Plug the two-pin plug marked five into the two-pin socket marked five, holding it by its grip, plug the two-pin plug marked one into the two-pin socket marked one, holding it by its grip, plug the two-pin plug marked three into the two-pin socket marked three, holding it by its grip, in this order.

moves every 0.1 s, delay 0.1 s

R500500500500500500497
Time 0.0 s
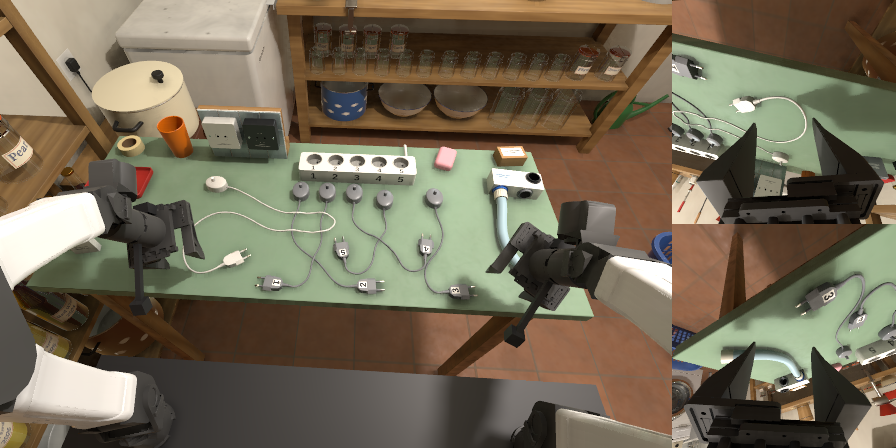C555 R582656324500589546419473553075 L425655336518592534406527478075

R493500502500497499500
R481499506500493497495
R464498511500488495500
R448496517500483494495
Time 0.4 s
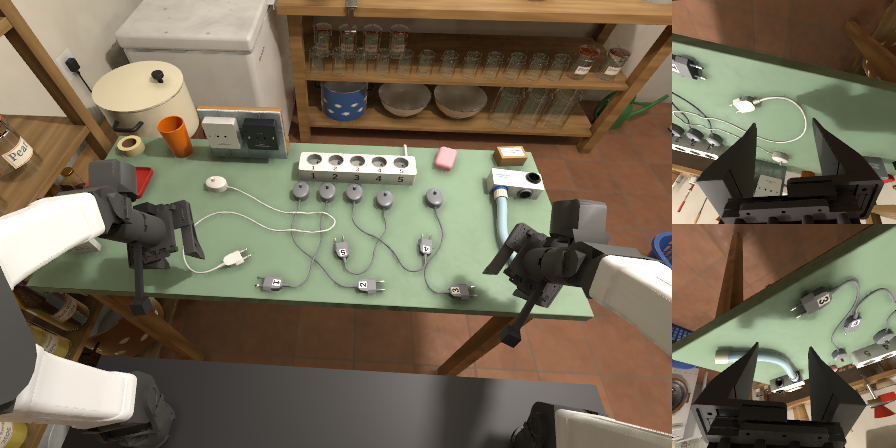C555 R577656325499589545415475547067 L425655336518592534406527478075

R436495520501479492500
R431495521501478491495
R428496519501477491500
R428497518502478491495
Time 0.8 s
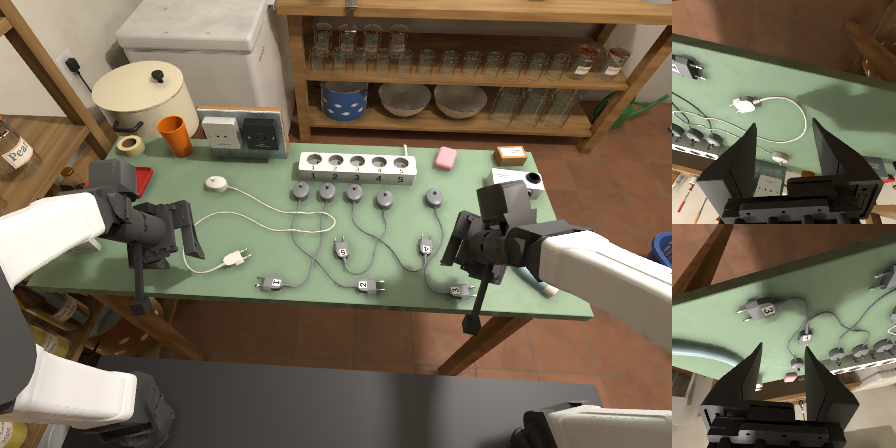C555 R555654332496589546404484523057 L425655336518592534406527478075

R427497517502478492500
R426498518503478492496
R426499518503478492500
R428501518503478492500
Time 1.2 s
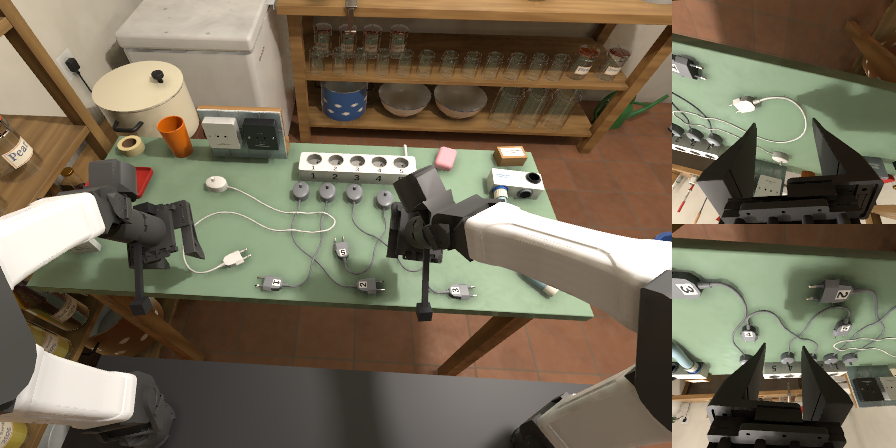C555 R530653339492588547400493496048 L425655336518592534406527478075

R434507516503481494500
R443515515502486495500
R456520512501491497500
R469521509501496498497
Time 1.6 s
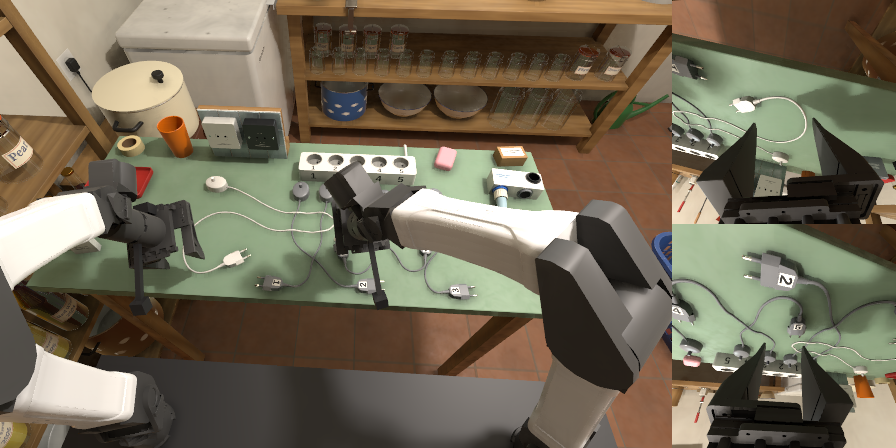C555 R509657344488587548402499478048 L425655336518592534406527478075

R481516506501498499497
R490509504
R495503503501500500500
hold
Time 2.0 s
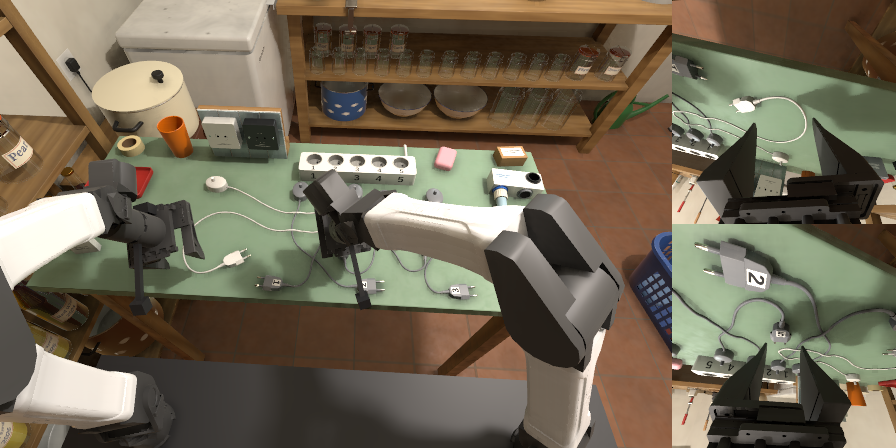C555 R505660345488587548403500477045 L425655336518592534406527478075

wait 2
R499505505499499500500
R501511508498499500500
R501518506497498500500
R503523503
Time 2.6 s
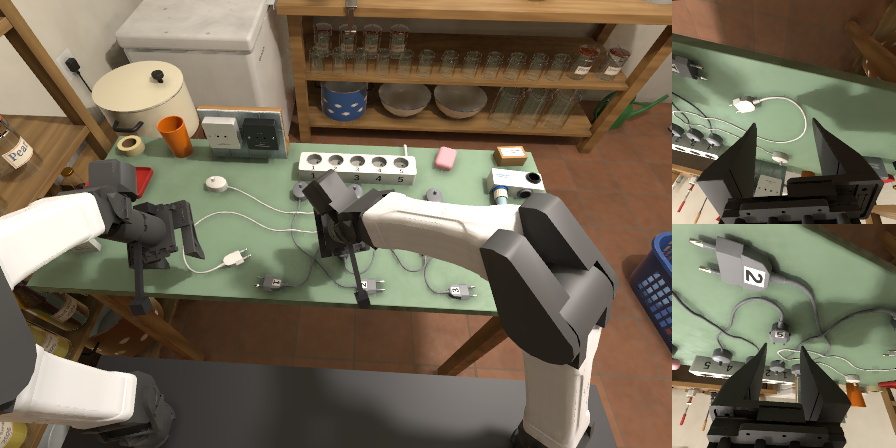C555 R505663347488587547403499476045 L425655336518592534406527478075

R503522501498500499500
R504520499
R504514498
R503509498
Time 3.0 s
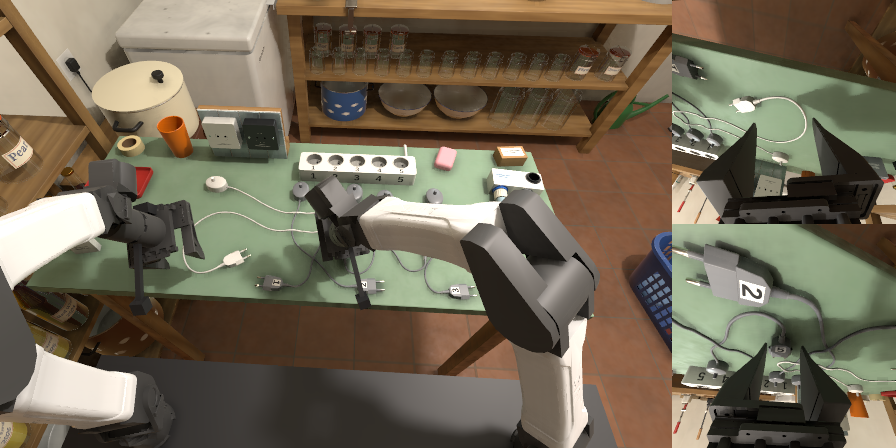C555 R506669347488588545403500475045 L425655336518592534406527478075

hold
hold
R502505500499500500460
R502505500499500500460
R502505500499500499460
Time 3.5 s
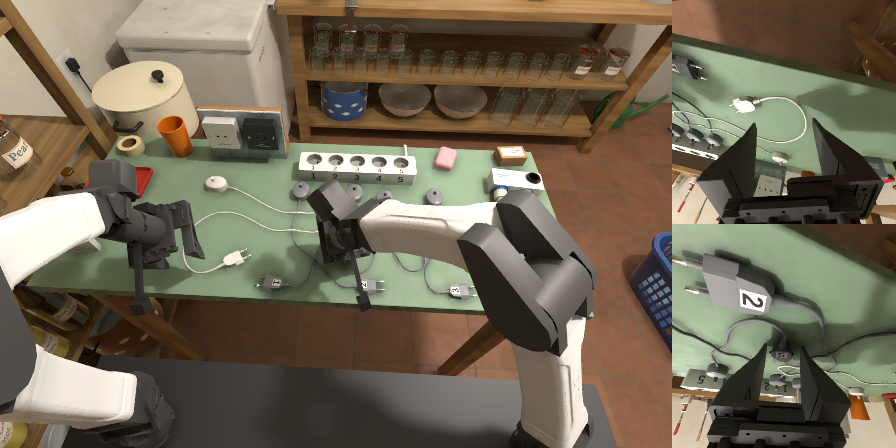C555 R506669347488588545403499475032 L425655336518592534406527478075

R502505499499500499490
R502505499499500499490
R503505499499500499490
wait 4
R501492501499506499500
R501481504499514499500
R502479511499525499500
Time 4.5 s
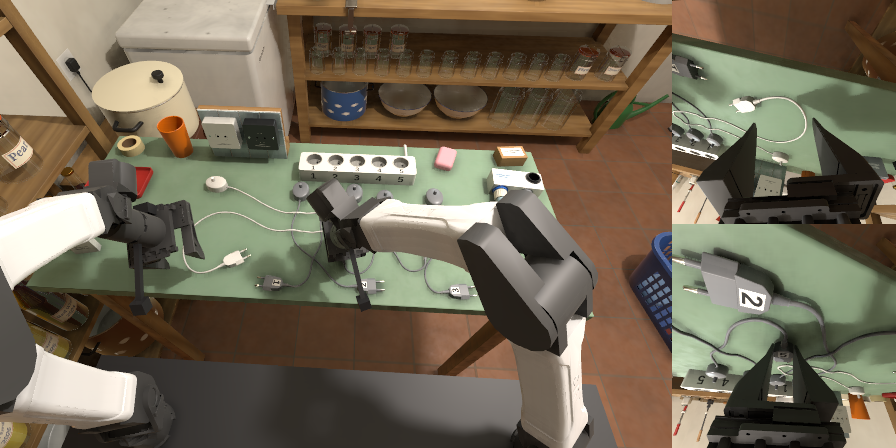C555 R506668347489589545402499478026 L425655336518592534406527478075

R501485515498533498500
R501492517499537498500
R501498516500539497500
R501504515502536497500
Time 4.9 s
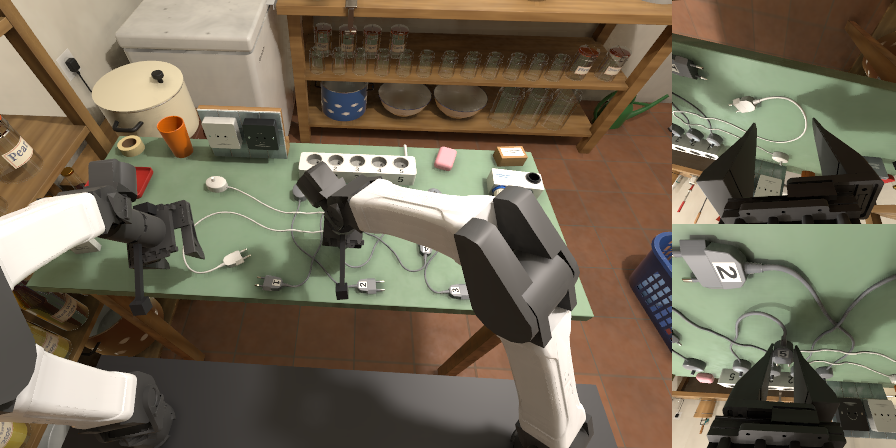C555 R506663352508589544401501516027 L425655336518592534406527478075

R502510515503533497490
R501513511502523497490
R500513506501514498519
R499509503
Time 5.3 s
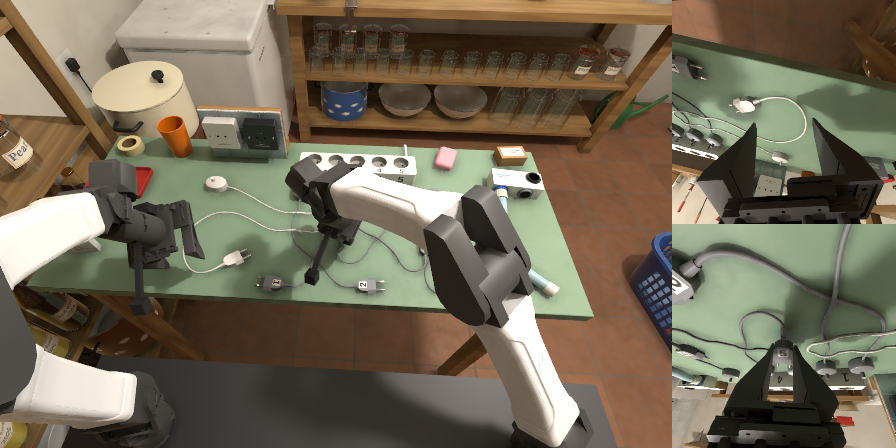C555 R507666356526588539413504549026 L425655336518592534406527478075

R499505502501503499500
hold
hold
hold
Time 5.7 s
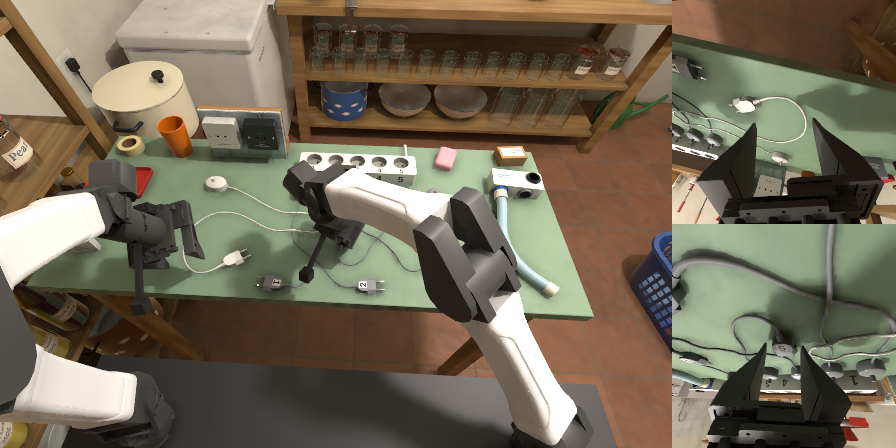C555 R507667356528588539415504552045 L425655336518592534406527478075

R500489500
R501477499499496499500
R503473496494482493500
R505475492490465486500
R507482493487454481500
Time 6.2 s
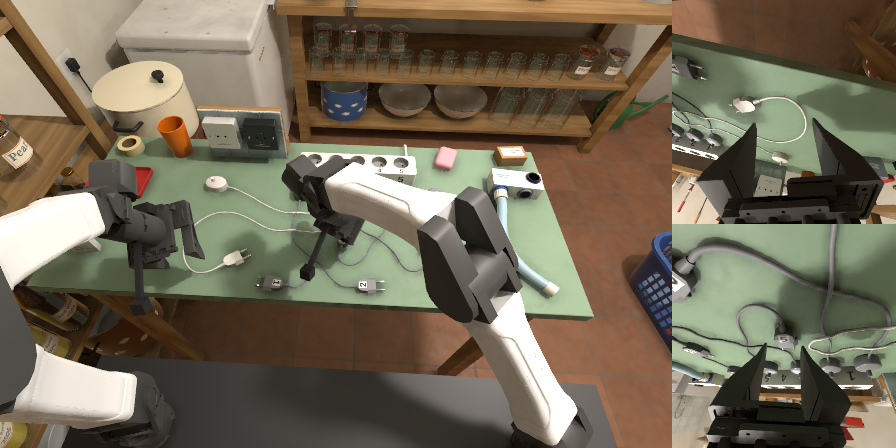C555 R508662355528588538410511542045 L425655336518592534406527478075

R507490493485449479500
R507495495485447478500
R508499496484446477500
R507501498484446477500
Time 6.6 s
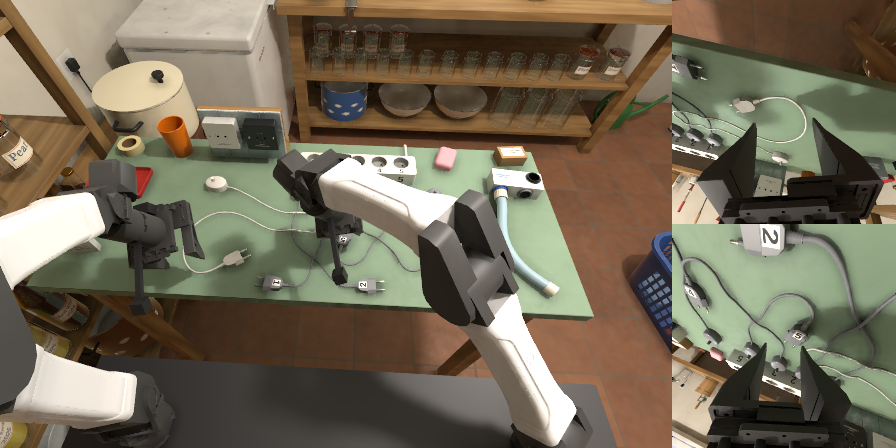C555 R510658353526588540409536481045 L425655336518592534406527478075

R507503499484446476500
R506504500484446475500
R504503501484446475500
R501500504485446476500
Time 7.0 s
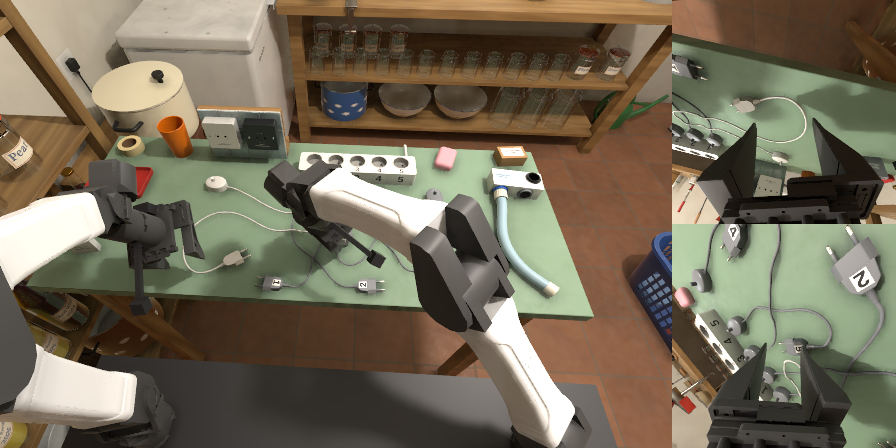C555 R513658353526588540452548426045 L425655336518592534406527478075

R498498506486446477500
R495497507486446477500
R493497507486446477500
R490498506487446477500
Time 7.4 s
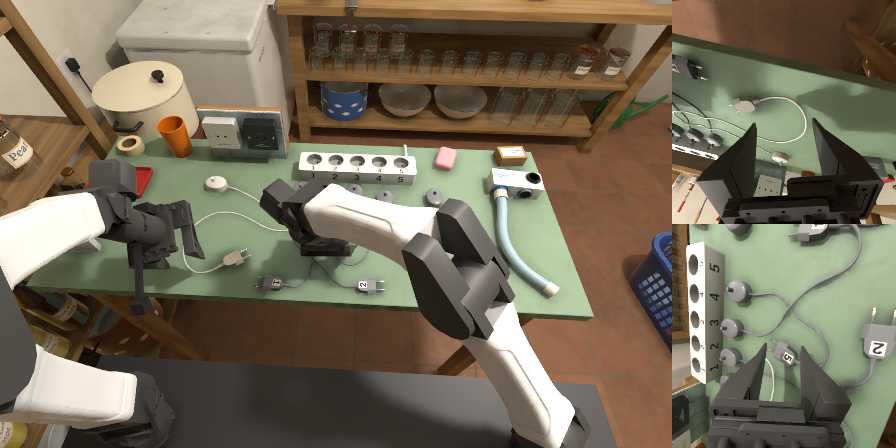C555 R512658355525588540520536409045 L425655336518592534406527478075

R489499504487447477500
R487502502487449478500
R487504501488453480500
R488506500492464485500
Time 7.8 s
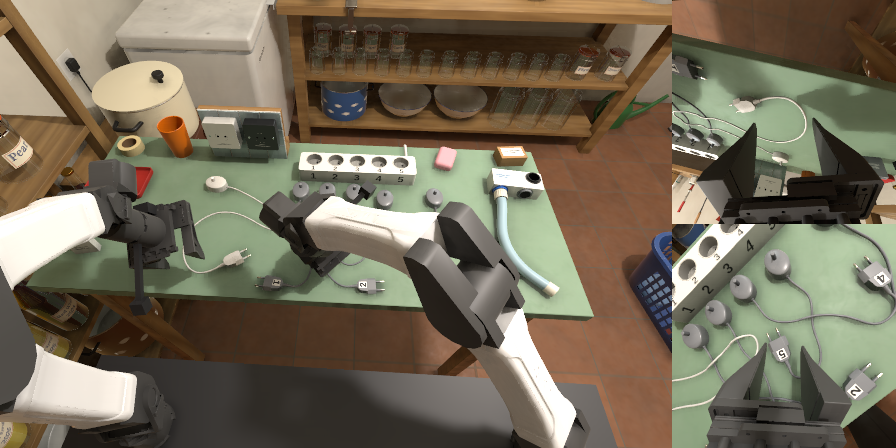C555 R509659357523588541577510437045 L425655336518592534406527478075

R491507498495476491500
R493505498
R496502499499495499500
hold
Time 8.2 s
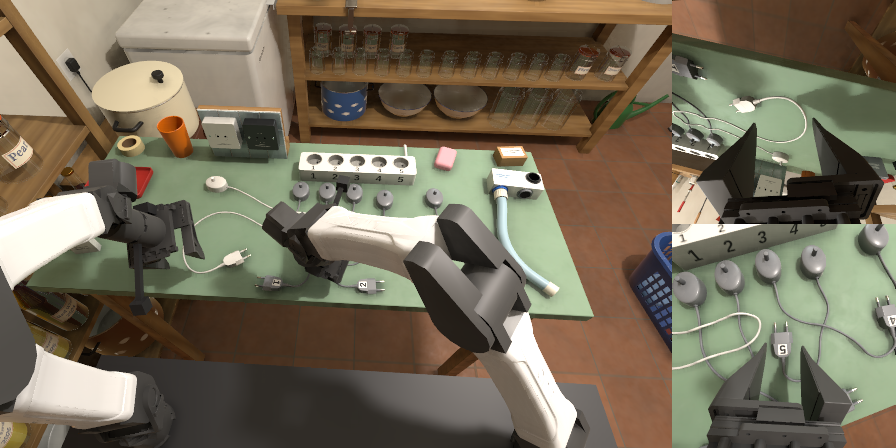C555 R506661356522588542591497459045 L425655336518592534406527478075

R499499499
R499500498500499500500
R498503496500497500500
R499506496500495500500
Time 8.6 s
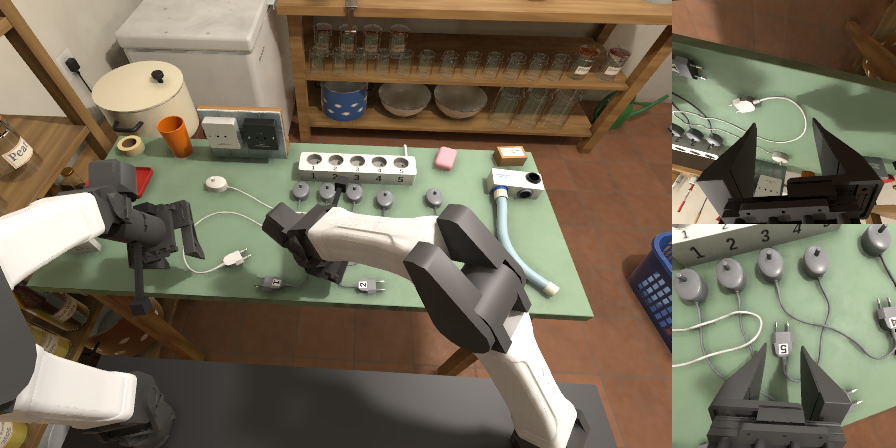C555 R506662356522588542592496460045 L425655336518592534406527478075

R499510495500493499500
R498514495500493499500
R498518496500495499500
R499519498499497499500
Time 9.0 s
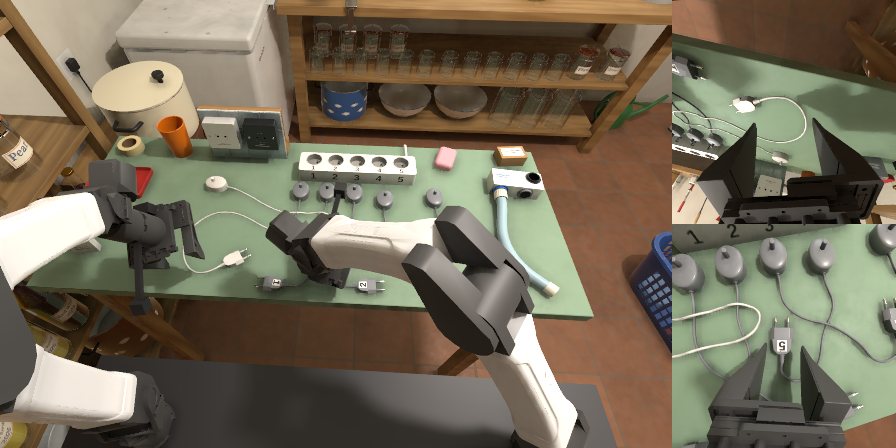C555 R506666355520588543594495467045 L425655336518592534406527478075

R500520499
R501520497498499499500
R502516496
hold
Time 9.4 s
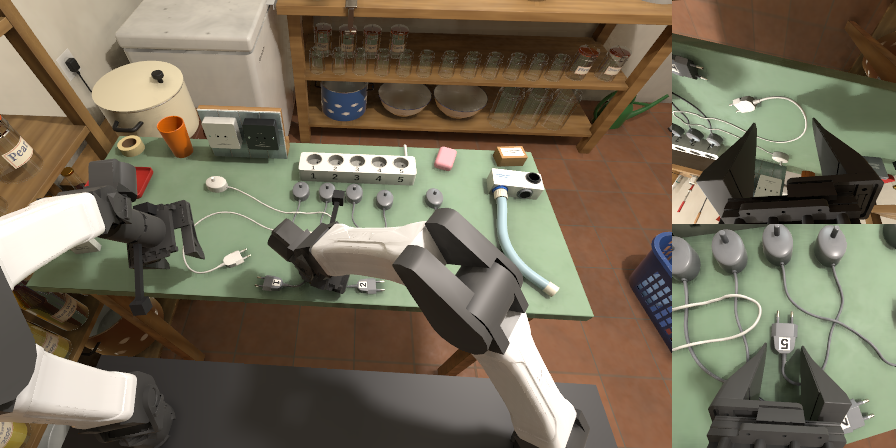C555 R506670355519588543595495468045 L425655336518592534406527478075

hold
R502511496498500499460
R502511496498500499460
R503511497498500499460
hold
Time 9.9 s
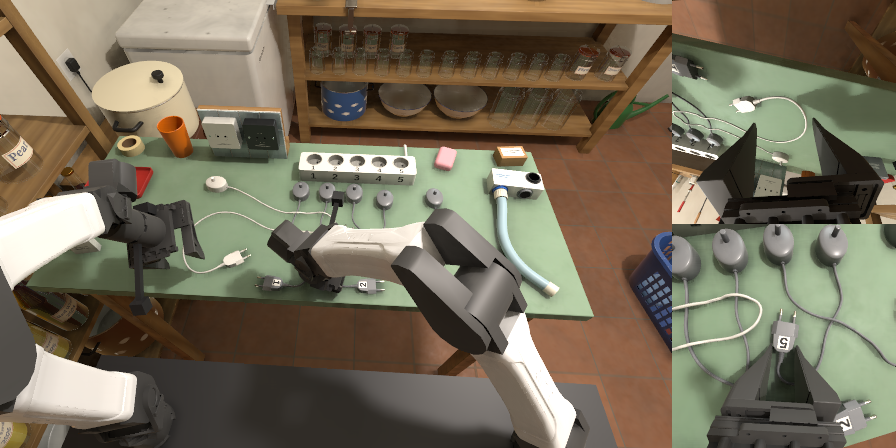C555 R506670355519588544595495468025 L425655336518592534406527478075

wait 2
R502497496
R503483497498501500500
R506464501498505506500
R506449507501511514500
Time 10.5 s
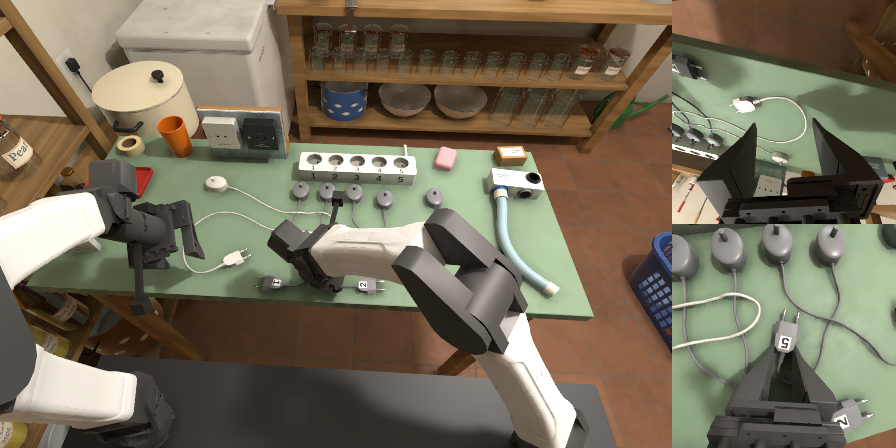C555 R507668354521588542594493467025 L425655336518592534406527478075

R510447516503519525500
R515458521503526532500
R518473523502529536500
R520484523501530537500
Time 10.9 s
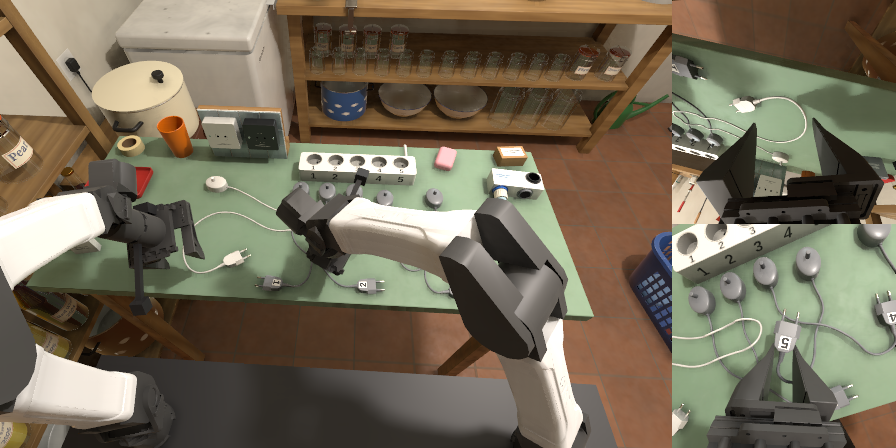C555 R511654359504591540582520447025 L425655336518592534406527478075

R520489523500529537500
R519490524500528538500
R519488527500527539500
R520487528500526539500
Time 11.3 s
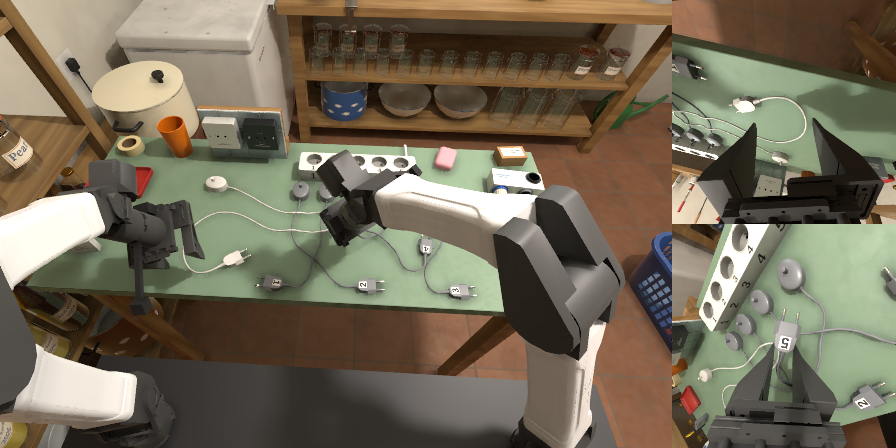C555 R518651367479588543544548424025 L425655336518592534406527478075

R522486529500524539500
R524486529500523539500
R526485532500521540500
R528484538500518539500
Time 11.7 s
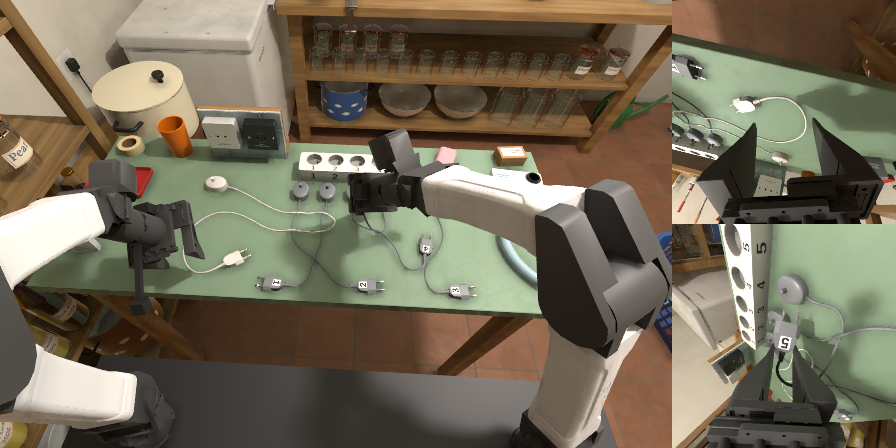C555 R525648376455573551495556417025 L425655336518592534406527478075

R528483548501513531500
R527486556500509523500
R524492558494511519500
R522494555487515520500
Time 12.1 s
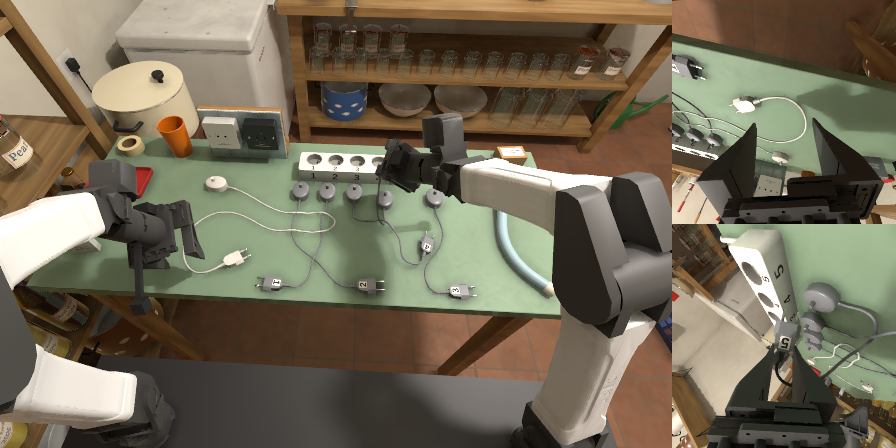C555 R534644392441555558464547419025 L425655336518592534406527478075

R520493546480520523500
R519493538476523526500
R515495528479520523500
R511499520485515517500
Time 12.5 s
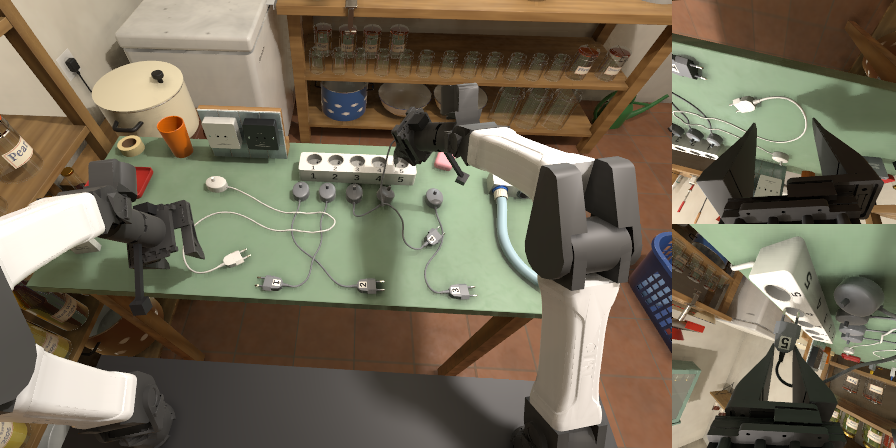C555 R540643407440554559437513423025 L425655336518592534406527478075

R507502512492509510500
R505504507
R503503503499501502500
R501499503
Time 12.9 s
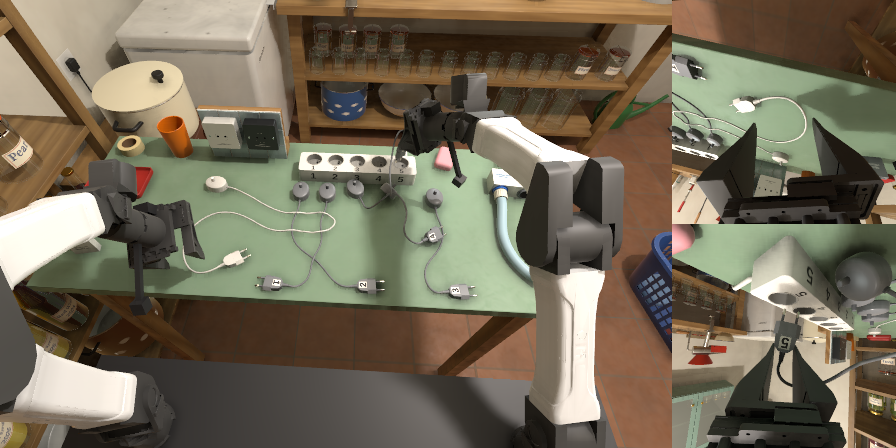C555 R542644410440554559429498430025 L425655336518592534406527478075

hold
hold
R502499503502501499500
R502499503504501498500
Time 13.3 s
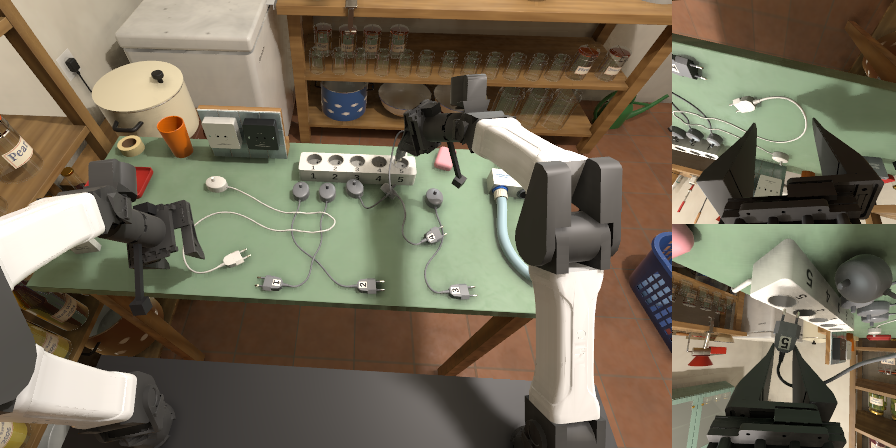C555 R542644410440553559429498429025 L425655336518592534406527478075

R504500503505501496500
R504499502505501495500
R503496502506500495500
R501494503507500495500
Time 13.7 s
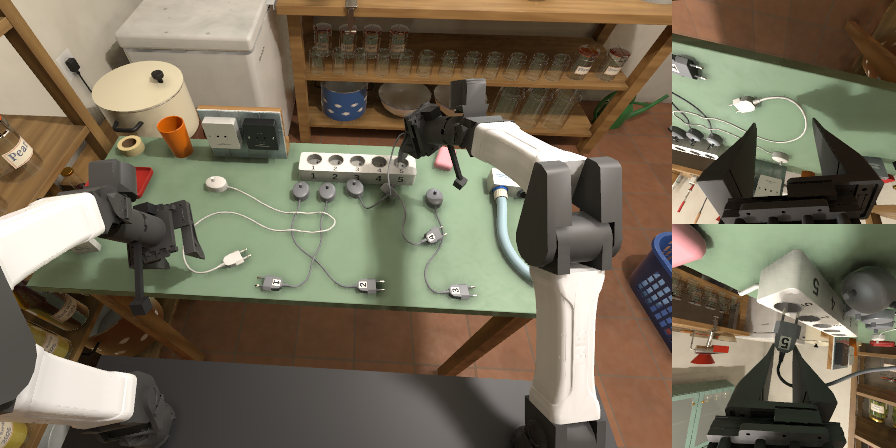C555 R543646410443554562428504430025 L425655336518592534406527478075

R500494503507500495500
R500496504507500495500
R500502503
R500509502
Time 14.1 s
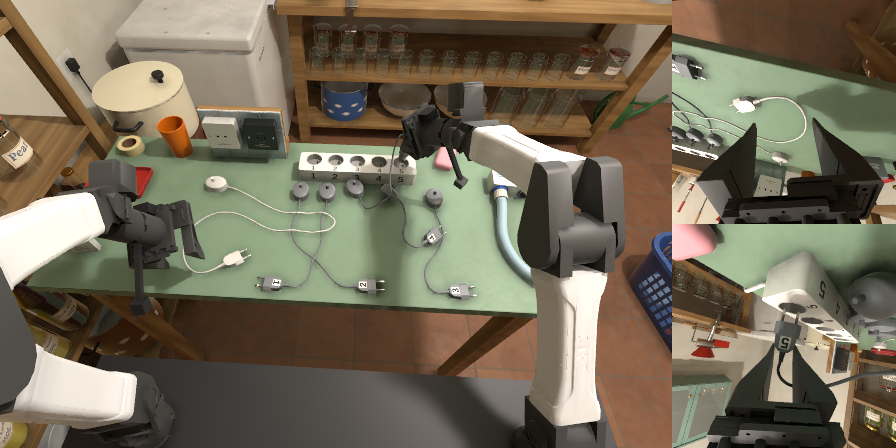C555 R543647411446553565429512431025 L425655336518592534406527478075

R500510501501500499500
R500509502
hold
R499506502
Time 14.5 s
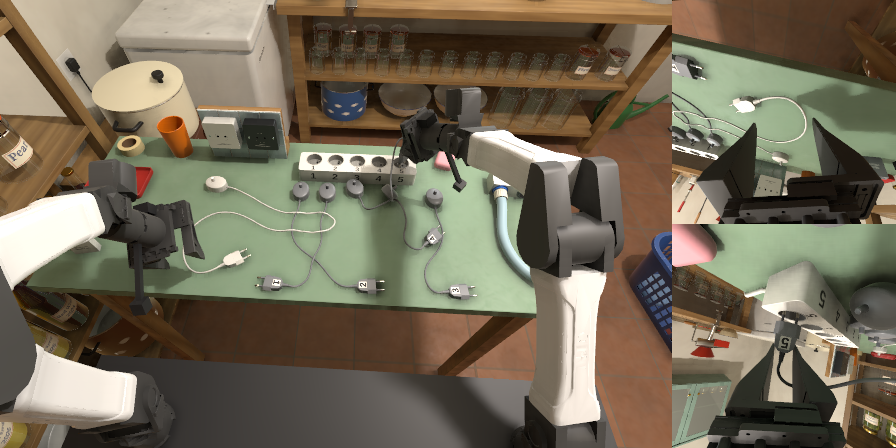C555 R544649411446553565429513431025 L425655336518592534406527478075

hold
hold
hold
R498506500
R497509499
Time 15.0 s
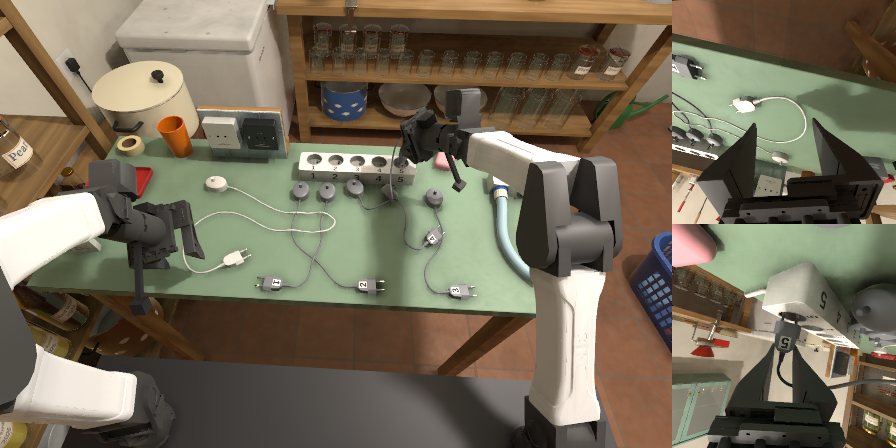C555 R543649411446553565429513431025 L425655336518592534406527478075

R497511499499500500500
R498512500
R499509500499500500500
R499507500
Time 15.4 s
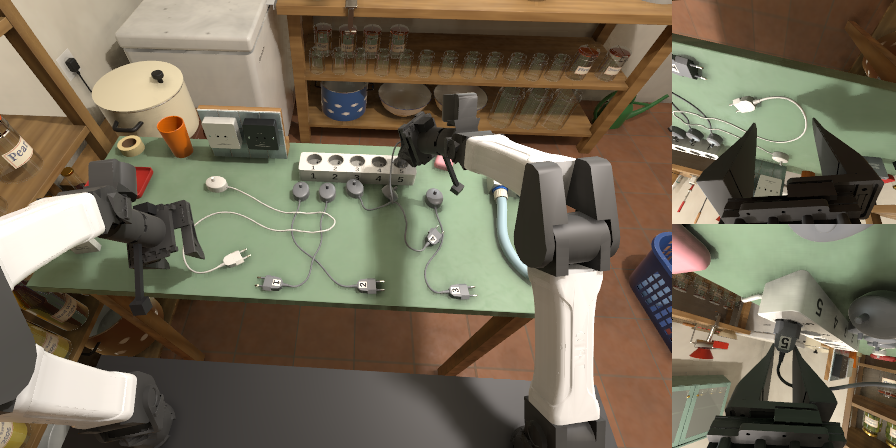C555 R543652411446553565429512430025 L425655336518592534406527478075

R499507499499500499500
R499506499
hold
hold
R500524493495500499500
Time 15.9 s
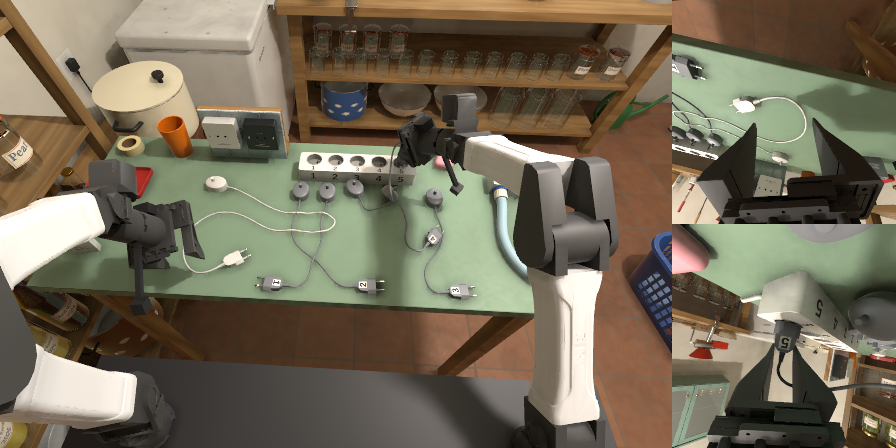C555 R543652411446554565429512430025 L425655336518592534406527478075

R500545485490500499500
R505571469480501497500
R511603449468502494500
R516639415453503491500
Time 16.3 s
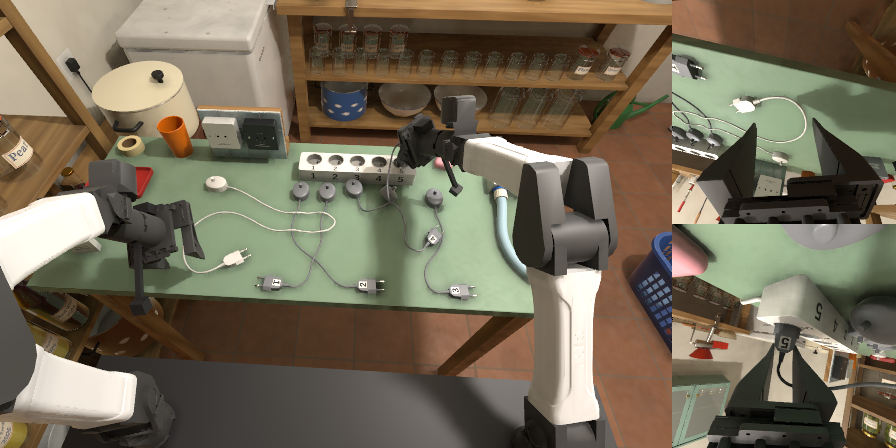C555 R543654411446554565429512431025 L425655336518592534406527478075

R522668378438504489500
R528695341424505485500
R529712318414505483500
R526686347425505486500
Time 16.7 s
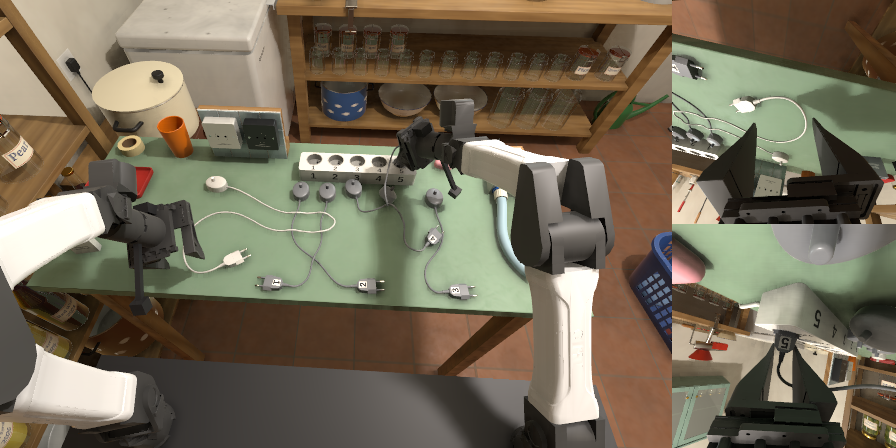C555 R543659409447556563429511431025 L425655336518592534406527478075

R500501500500500500500
hold
R500503498498500499500
hold
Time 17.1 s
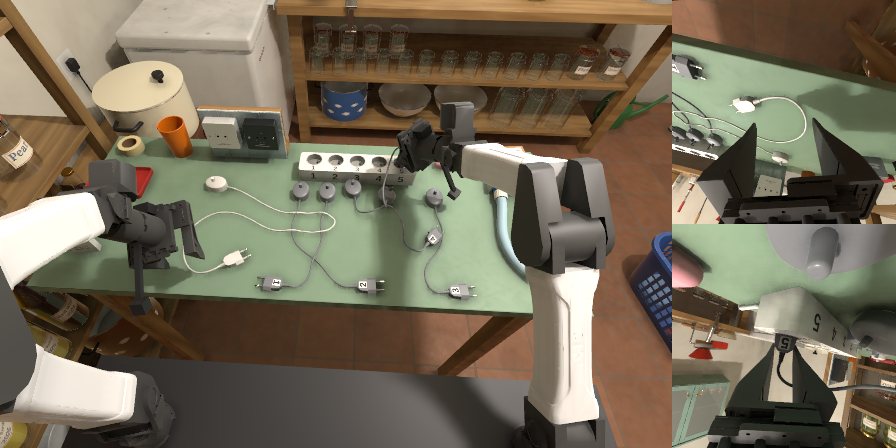C555 R543657411445553565429513430025 L425655336518592534406527478075

hold
R501502496496501498500
R501495498497500498500
R501494498
